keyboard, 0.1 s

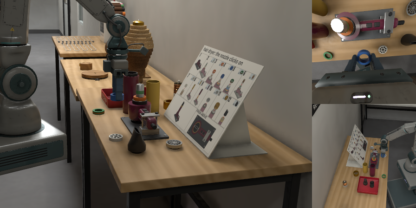R -117 349 1336, 0 100 0, 29 0 -96, 44. Base. Camera 471, 1 27 96, 100 -3 0

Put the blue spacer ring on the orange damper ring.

> d12 r16 w10 x6
